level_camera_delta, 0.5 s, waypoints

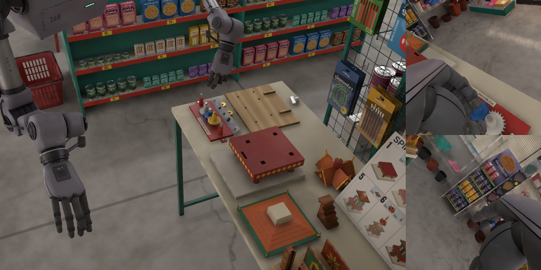R -300 797 583, -5 94 -33, 61 -23 -76, 96, tips 15 -12 123, 26 105 124, 5 106 125, -16 106 122, -40 102 103. L 42 911 1322, -27 95 15, 8 -13 99, 17, tips 15 -31 124, 22 -63 125, 5 -63 125, -11 -40 66, -27 -38 59. Base. Camera 1065, 1 67 74, 100 -1 0

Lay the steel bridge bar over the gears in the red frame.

R500500500 L523527503521427501501t500500500i500500500m500500500r500500500l500500500 B500500500
